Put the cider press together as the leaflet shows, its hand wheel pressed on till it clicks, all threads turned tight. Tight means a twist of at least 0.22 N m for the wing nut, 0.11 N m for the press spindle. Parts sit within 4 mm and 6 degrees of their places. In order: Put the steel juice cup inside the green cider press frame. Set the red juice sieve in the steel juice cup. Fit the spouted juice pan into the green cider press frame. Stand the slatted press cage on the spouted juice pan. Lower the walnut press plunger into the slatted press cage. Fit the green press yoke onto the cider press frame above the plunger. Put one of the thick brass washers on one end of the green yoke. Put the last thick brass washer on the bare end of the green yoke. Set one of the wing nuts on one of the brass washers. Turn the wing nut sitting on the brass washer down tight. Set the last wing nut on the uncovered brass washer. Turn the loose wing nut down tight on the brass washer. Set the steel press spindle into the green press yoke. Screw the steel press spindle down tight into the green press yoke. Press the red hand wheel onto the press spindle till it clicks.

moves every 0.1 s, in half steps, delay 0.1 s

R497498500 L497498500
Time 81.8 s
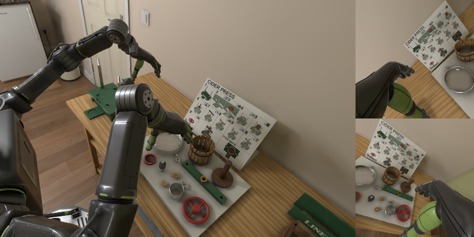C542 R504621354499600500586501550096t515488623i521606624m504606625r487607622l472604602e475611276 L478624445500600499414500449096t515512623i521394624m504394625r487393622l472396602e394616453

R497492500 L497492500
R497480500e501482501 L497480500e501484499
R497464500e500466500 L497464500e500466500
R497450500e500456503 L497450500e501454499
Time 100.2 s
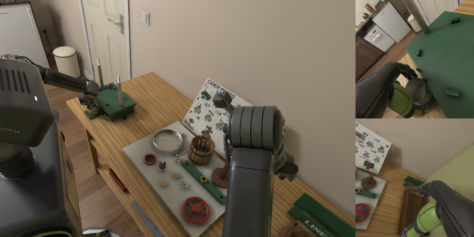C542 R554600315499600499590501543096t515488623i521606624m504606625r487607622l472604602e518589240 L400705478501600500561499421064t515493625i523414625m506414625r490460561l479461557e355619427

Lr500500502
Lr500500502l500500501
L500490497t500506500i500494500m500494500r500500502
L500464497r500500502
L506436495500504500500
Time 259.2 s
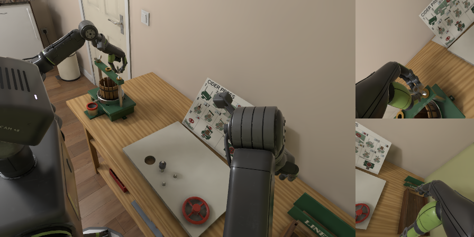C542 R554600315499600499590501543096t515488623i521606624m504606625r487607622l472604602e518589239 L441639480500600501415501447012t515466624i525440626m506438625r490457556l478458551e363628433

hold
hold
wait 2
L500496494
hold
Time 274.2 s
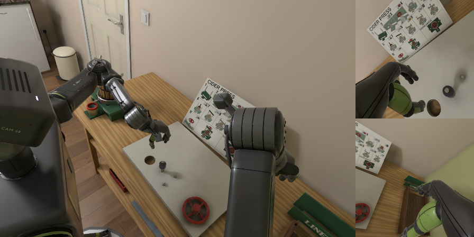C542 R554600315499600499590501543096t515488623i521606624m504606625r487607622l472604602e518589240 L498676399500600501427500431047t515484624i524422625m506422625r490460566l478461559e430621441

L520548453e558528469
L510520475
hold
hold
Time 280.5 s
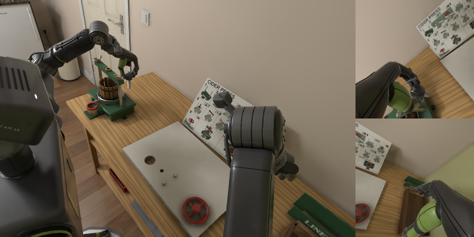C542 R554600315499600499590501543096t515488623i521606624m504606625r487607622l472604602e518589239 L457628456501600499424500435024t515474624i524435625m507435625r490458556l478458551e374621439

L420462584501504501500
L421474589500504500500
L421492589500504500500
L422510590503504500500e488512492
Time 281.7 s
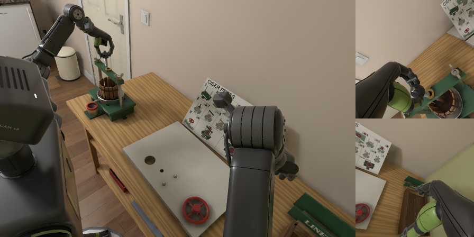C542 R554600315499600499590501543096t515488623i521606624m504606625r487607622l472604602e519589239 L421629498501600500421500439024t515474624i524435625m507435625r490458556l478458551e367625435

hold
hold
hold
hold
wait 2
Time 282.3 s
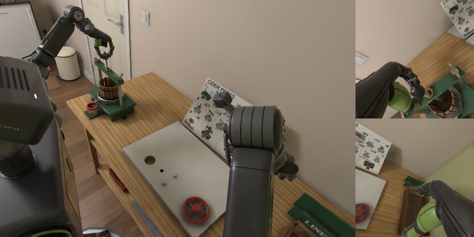C542 R554600315499600499590501543096t515488623i521606624m504606625r487607622l472604602e519589239 L421631498500600500421500438024t515474624i524435625m507435625r490458556l478458551e366626435

L500494494
hold
L500494494
L499496496
L499496496
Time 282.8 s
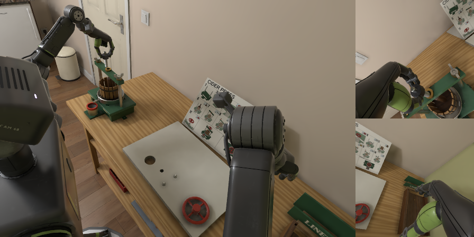C542 R554600315499600499590501543096t515488623i521606624m504606625r487607622l472604602e519589239 L422630498500600500421500438024t515474624i524435625m507435625r490458556l478458551e366626435

hold
L501500499
L504502502
L505504503497500500500
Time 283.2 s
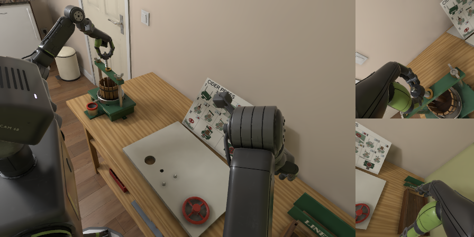C542 R554600315499600499590501543096t515488623i521606624m504606625r487607622l472604602e519589239 L422631498500600500421500438024t515474624i524435625m507435625r490458556l478458551e366626435

L505504503
L503504500
L500506497
L499508496
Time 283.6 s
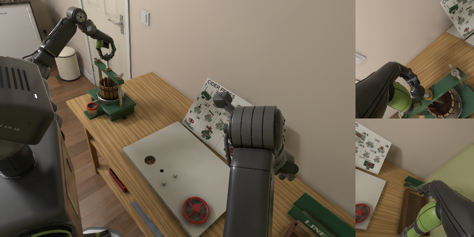C542 R554600315499600499590501543096t515488623i521606624m504606625r487607622l472604602e519589239 L423633499500600498421499439024t515474624i524435625m507435625r490458556l478458551e367626435

L499508496
L500506497
L499506499
L497506497
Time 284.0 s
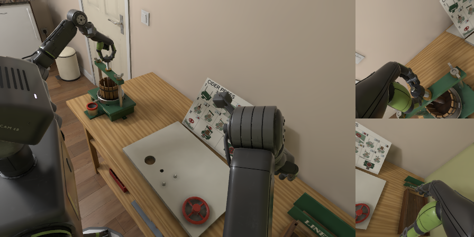C542 R554600315499600499590501543096t515488623i521606624m504606625r487607622l472604602e519589239 L423635499500600499421499439024t515474624i524435625m507435625r490458556l478458551e366626434

L499504496
L499502496
L499504496
L499496496
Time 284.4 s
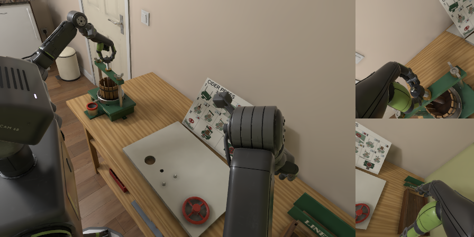C542 R554600315499600499590501543096t515488623i521606624m504606625r487607622l472604602e519589239 L423636499500600499421500438024t515474624i523435625m507435625r490458556l478458551e365627434

hold
hold
hold
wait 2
L497496497500530500500
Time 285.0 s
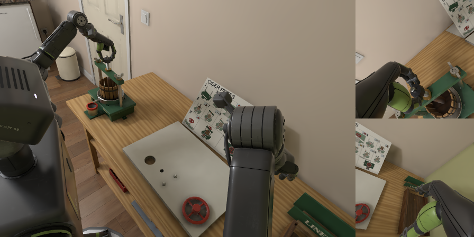C542 R554600315499600499590501543096t515488623i521606624m504606625r487607622l472604602e519589239 L423636499500600499421499438024t515474624i523435625m507434625r490458556l478458551e365627434

L497496497500560500500
L499496496501572499500
L499496496501568499500t501484496i499507498m499510497r500499500
L499496496500544500500t500494499i500502499m500503499
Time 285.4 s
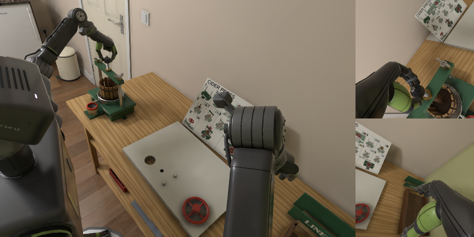C542 R554600315499600499590501543096t515488623i521606624m504606625r487607622l472604602e519589239 L423636499500600499403499475024t515474624i524435625m507434625r490458556l478458551e369624437

L500494497500516500500t500501500i500499500m500499500r500501500
Lt500503500i500497500m501497500r500501500
L499496496t500504500i500495500m500495500
Lt500512499i500487500m500486499r500500503l500501501
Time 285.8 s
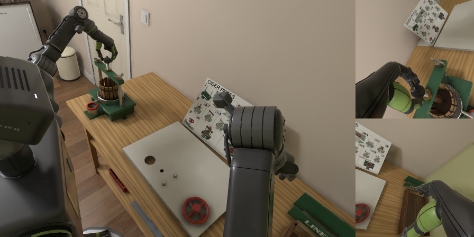C542 R554600315499600499590501543096t515488623i521606624m504606625r487607622l472604602e519589239 L423636499500600498401499488029t515476624i524433625m507432626r490458556l478458551e374621438

Lt500509500i500489501m500489500r500501504l501502505
Li500494500r500501507l500501504
Li500499500m500499500
Lr500500504l500500502
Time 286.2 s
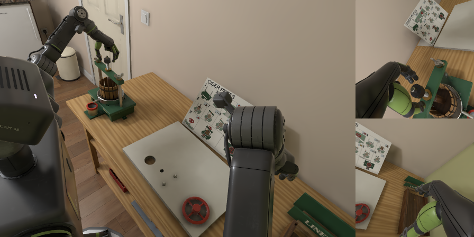C542 R554600315499600499590501543096t515488623i521606624m504606625r487607622l472604602e519589239 L423636499500600498401499488050t515486624i524421625m507420626r490460562l478460555e374621438

L503496500
L520500517500492500500r500500502
L541504531500486500500l500500502
L545502527501482501500
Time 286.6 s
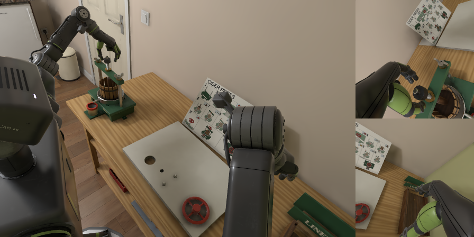C542 R554600315499600499590501543096t515488623i521606624m504606625r487607622l472604602e519589240 L426637501500600498401499484051t515487624i524421625m507420625r490459565l478460557e375621439

L540500515501482501500t501496500
L536498495501482499500t503491500l501500501
L531498478501482499500t506490500
L516498464500482500500t510491500l501501501
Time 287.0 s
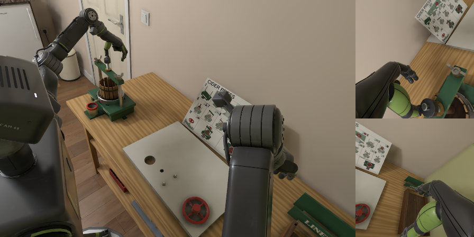C542 R554600316499600499590501543096t515488623i521606624m504606625r487607622l472604602e519589239 L433638505500600499404499471052t506488623i524421625m507420625r490459566l478460559e379619440

L498498459500480500500t513497501
L475500466500478500500t510503501
L461502484499480499500t505504501
L461502505499482499500t499504500
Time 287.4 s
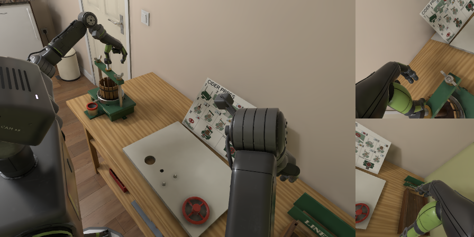C542 R554600315499600500590501543096t515488623i521606624m504606625r487607622l472604602e519589239 L433638498499600499409499458046t519481624i524421625m507420625r490460566l479461560e372623438

L466502519500482500500t495504500
L477502531501482501500t493504500
L489500539500482500500t489501500
L508500539500482500500t489495500
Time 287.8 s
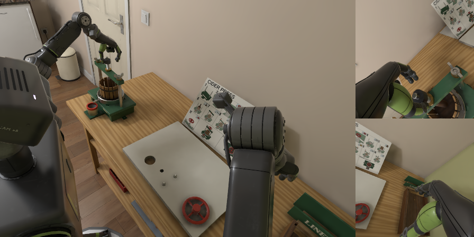C542 R554600315499600500590501543096t515488623i521606624m504606625r487607622l472604602e519589240 L426638502500600498416499446057t520493625i524421625m507420625r490460566l479461560e369624436

L524500530500484500500t493491500
L536500508503490500500t498491500
L541498485t502493500
L529496466t506495500
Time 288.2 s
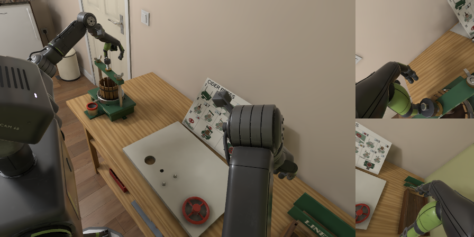C542 R554600316499600499590501543096t515488623i521606624m504606625r487607622l472604602e519589240 L430639508500600499421499438050t505486624i524421625m507420625r490460566l479461560e373622438

L515496454t511499501
L493498456t513506501
L471500464t511511501
L458504486t506513501
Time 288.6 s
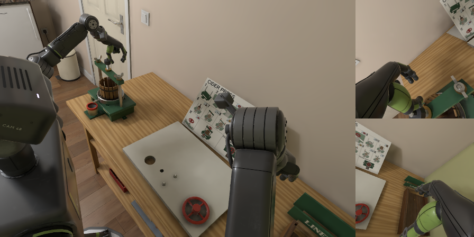C542 R554600315499600500590501543096t515488623i521606624m504606625r487607622l472604602e519589239 L433639501500600499421500439040t517476623i524421625m507420625r490460566l479461560e370624437

L457504509t501512501e493510495
L473504527t497508501
L491502535t494504500
L512498532t493498500
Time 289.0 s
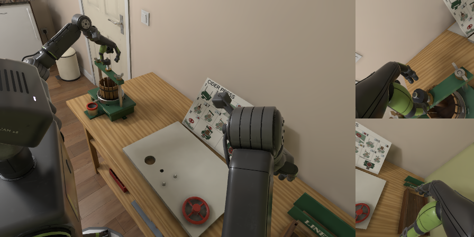C542 R553600315500600499590501543096t515488623i521606624m504606625r487607622l472604602e519590240 L425640503500600499421499438058t521493625i524421625m507420625r490460566l479461560e367626435

L527498524t493493500
L539498505t496489500
L542498487500502500500t501487500
L534498469t507487500
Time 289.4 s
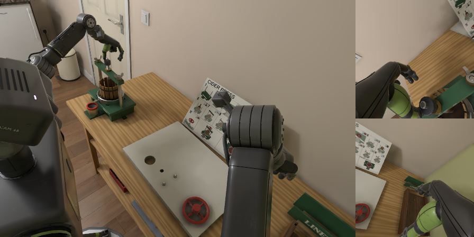C542 R553600315500600499590501543096t515488623i521606624m504606625r487607622l472604602e519590240 L429641508500600499421499438059t507495624i524421625m507420625r490460566l479461560e372623438

L522496456500500500500t514489501
L503498452t518496502
L478500458t518507503
L460502482t511512502
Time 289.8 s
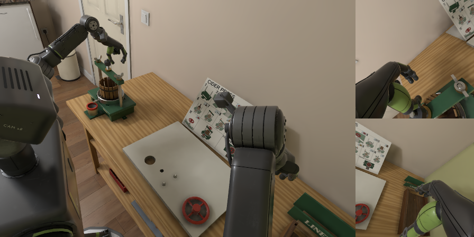C542 R555600315499600499590501543096t515488623i521606624m504606625r487607622l472604602e518590239 L434641501500600498420499440038t516474623i524421625m507420625r490460566l479461560e370624437

L456504507t505511501
L471504528t501508501
L489502536t496506501
L512500535t495500500
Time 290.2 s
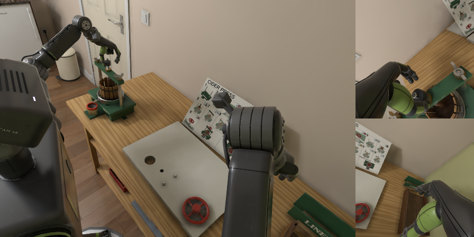C542 R553600315500600500590501543096t515488623i521606624m504606625r487607622l472604602e519590240 L426642503500600498421499438056t527492625i524421625m507420625r490460566l479461560e366625435

L530500527t493493500
L551498516t492487500
L563498505t495482500
L553496496t503481500
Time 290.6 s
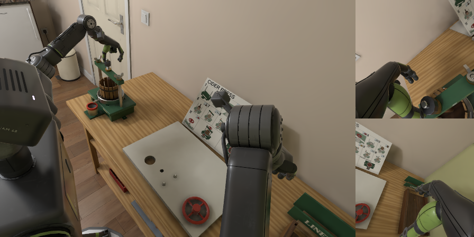C542 R553599316500600499590501543096t515488623i521606624m504606625r487607622l472604602e519590240 L430643509500600498421499439060t507496623i524421625m507420625r490460566l479461560e372623438

L527496492t509487500
Lt504498500
Lt502504501
Lt500506501
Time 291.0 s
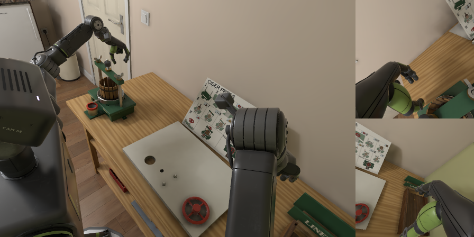C542 R555600315499600500590501543096t515488623i521606624m504606625r487607622l472604602e519590240 L436643508500600498421499439044t515480624i524421625m507420625r490460566l479461560e375622439

hold
L500498500
hold
hold
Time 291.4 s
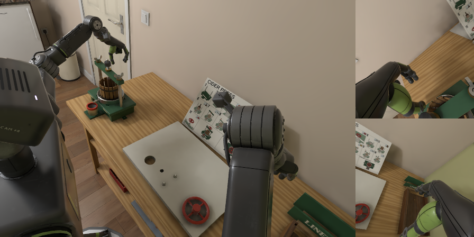C542 R554600315499600499590501543096t515488623i521606624m504606625r487607622l472604602e519590240 L435643509500600498421499439050t515485625i524421625m507420625r490460566l479461560e375622439

L497496497
hold
hold
L492494473
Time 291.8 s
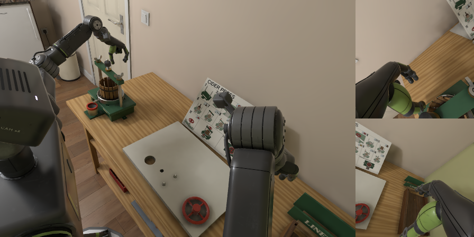C542 R554600315499600499590501543096t515488623i521606624m504606625r487607622l472604602e519590240 L435643509500600498421499439050t515486625i524421625m507420625r490460566l479461560e375622439

L483492448
L475494447
L464498462t500509500
L457502488t498511500
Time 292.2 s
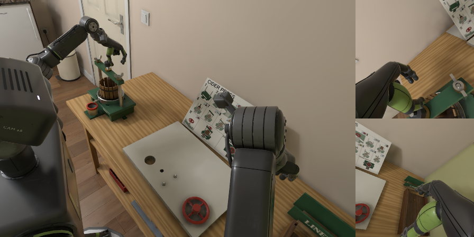C542 R554600315499600499590501543096t515488623i521606624m504606625r487607622l472604602e519590240 L433642501500600499421499439043t518478624i524421625m507420625r490460566l479461560e369624436

L455502510t496510500
L469502528t494507500
L488502538t493502499
L511502533t496499499
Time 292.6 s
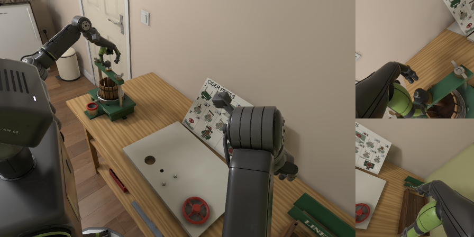C542 R553600315500600500590501543096t515488623i521606624m504606625r487607622l472604602e519590240 L425642502500600498421499438055t516491624i524421625m507420625r490460566l479461560e366625434

L527500521t498497500
L535498504t500495500
L536498487t503493501
L529498469t507493501
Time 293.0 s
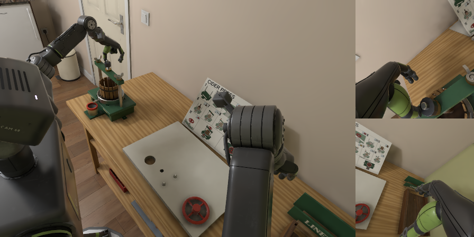C542 R554600316499600499590501543096t515488623i521606624m504606625r487607622l472604602e519590240 L429643508500600498421499439056t507492623i524421625m507420625r490460566l479461560e371623437

L518498454t513493502
L497498452t518499502
L478500458t519509503
L456504480t514515502
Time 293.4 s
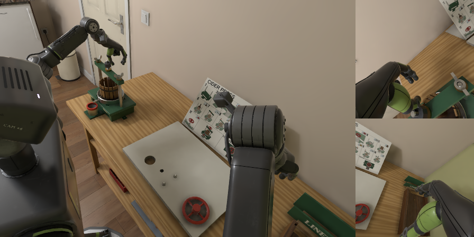C542 R554600316499600499590501543096t515488623i521606624m504606625r487607622l472604602e519590239 L434643503500600498420499440036t510472623i524421625m507420625r490460566l479461560e369624436

L451506506t505514501
L469506528t501509500
L489504539t498505500
L514500533t497501500
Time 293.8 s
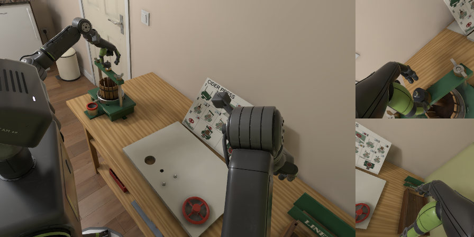C542 R553599315500600500590501543096t515488623i521606624m504606625r487607622l472604602e519590240 L425644503500600498421499439057t524492624i524421625m507420625r490460566l479461560e365625434

L530498522t495495500
L538496504t495490500
L542496487t498485500
L537498470t505483500
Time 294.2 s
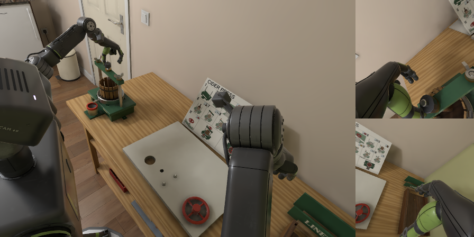C542 R553600315500600499590501543096t515488623i521606624m504606625r487607622l472604602e519590240 L429645508500600498421499439062t509497623i524421625m507420625r490460566l479461560e370624437

L525498456t512484501
L507498451t519487502
L491498454t524492503
L482500468t528498504
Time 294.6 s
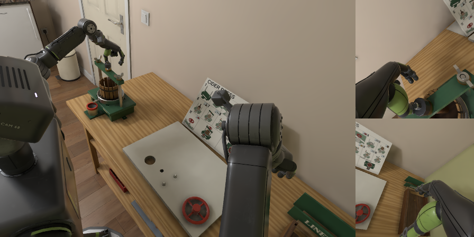C542 R553600316500600499590501543096t515488623i521606624m504606625r487607622l472604602e519590240 L430645504500600499420499440040t493476620i524421625m507420625r490460566l479461560e367624436

L477500483t532506504e484510491
L482502500t535511504
L493502517t532509502
L517502525t527503499
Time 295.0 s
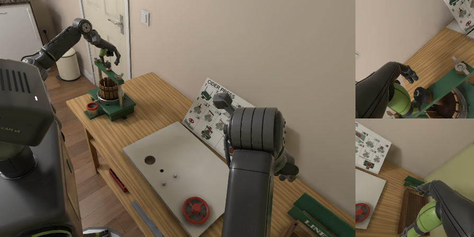C542 R554600314499600500590501543096t515488623i521606624m504606625r487607622l472604602e519591239 L424645504500600498420499440049t513485624i524421625m507420625r490460566l479461560e365626434

L534504523
L545504508t512491499
L553504490t511484499
L551504473t510478499
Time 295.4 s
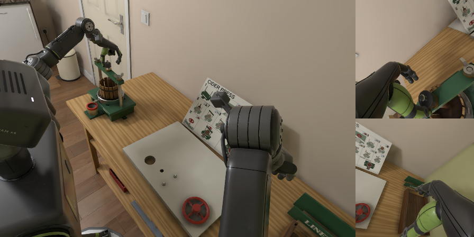C542 R552599315500600500590500544096t515488623i521606624m504606625r487607622l472604602e519590240 L427646507499600498421498439066t521502624i524421625m507420625r490460566l479461560e370624437

L541504461t511473499
L525506462t513469498
L496506474t502470497
L458502483t492496500
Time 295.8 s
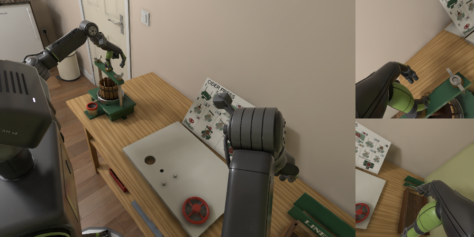C542 R554600314499600500590501543096t515488623i521606624m504606625r487607622l472604602e518590240 L433647501500600498420499440046t530482624i524421625m507420625r490460566l479461560e368625435

Re501498499 L441498491t487509502e469514480
L456496493t491513502
Lt489510501
Lt495504500
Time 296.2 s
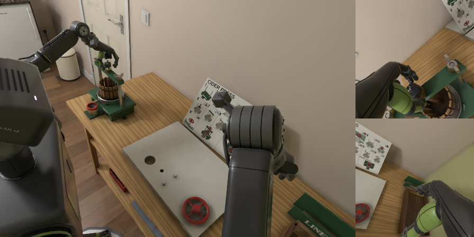C542 R553599315500600499590500543096t515488623i521606624m504606625r487607622l472604602e519590240 L423647499501600498421500439048t519484624i524421625m507420625r490460566l479461560e361627431

hold
hold
hold
L499496496
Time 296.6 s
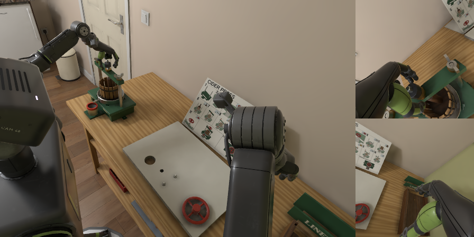C542 R554600315499600499590501543096t515488623i521606624m504606625r487607622l472604602e519590240 L424647499500600498421499439050t515486624i524421625m507420625r490460566l479461560e361627431

L502496496
hold
hold
hold
L506482522
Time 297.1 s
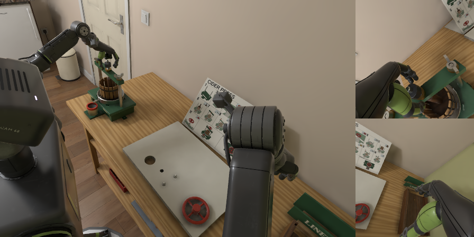C542 R554600315499600499590501543096t515488623i521606624m504606625r487607622l472604602e519590240 L424647499500600498421499439050t515486624i524421625m507420625r490460566l479461560e361627432

L513470545
L523478544
L531490529t501495500
L538496507
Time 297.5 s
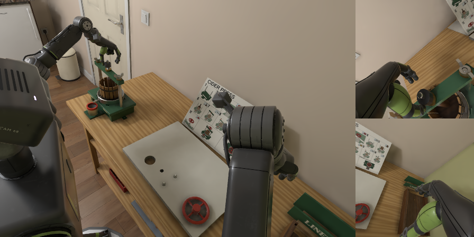C542 R553600315500600499590501543096t515488623i521606624m504606625r487607622l472604602e519590240 L426644506500600498421499439056t512492624i524421625m507420625r490460566l479461560e368624436

L541498485t506491501
L532498466t509492501
L518498454t514496501
L493500453t514504501
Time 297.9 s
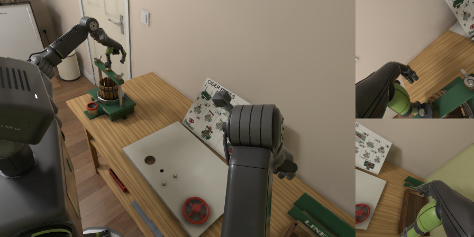C542 R554600316499600499590501543096t515488623i521606624m504606625r487607622l472604602e519590240 L433644506500600498420499439042t507478623i524421625m507420625r490460566l479461560e371624437

L471502467t508507501
L459502490t500505500
L463502509t496504500
L476502527t493503500
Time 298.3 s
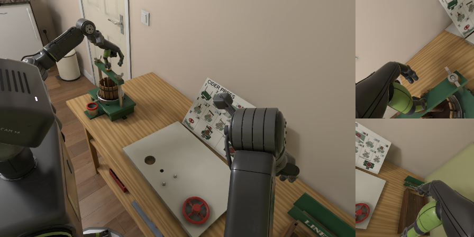C542 R554600315499600500590501543096t515488623i521606624m504606625r487607622l472604602e519590240 L429644500500600499421499439047t522483625i524421625m507420625r490460566l479461560e365625434

L488502538t490501500
L509502537t490495500
L528500526t493491499
L539498505t498491499
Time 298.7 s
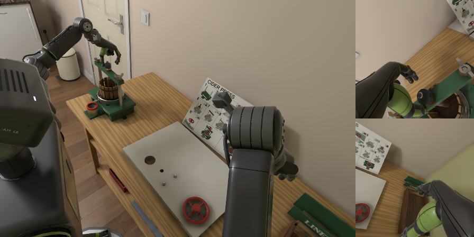C542 R553600315500600499590501543096t515488623i521606624m504606625r487607622l472604602e519590240 L426645506500600498421499438056t513492624i524421625m507420625r490460566l479461560e368624436

L541498485t502493500
L532496466t506494500
L517496456t512498501
L494498454t514505502
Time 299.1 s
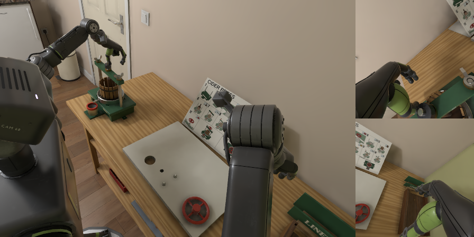C542 R554600316499600499590501543096t515488623i521606624m504606625r487607622l472604602e519590240 L433646506500600498421499439042t502477622i524421625m507420625r490460566l479461560e370624437

L471502464t513512503
L460504488t507513502
L458504510t502512501
L473504527t497506500
